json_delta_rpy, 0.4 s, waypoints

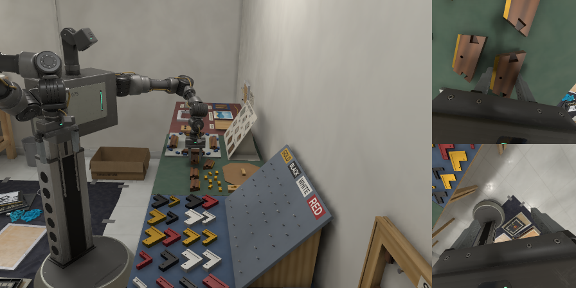R 450 -374 1172, 0 0 -100, 0 -100 0, 110. L 409 475 840, 0 0 -100, -83 -56 0, 46. Base. Camera 1412 -1010 1643, -47 80 -37, 85 52 5

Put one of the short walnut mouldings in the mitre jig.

{"right": {"position": {"x": -0.2, "y": -0.2, "z": 0.0}}, "left": {"position": {"x": -83.8, "y": 35.2, "z": 27.5}, "rotation": {"roll": 0.1, "pitch": 0.0, "yaw": 20.0}, "grip": 0.35}}
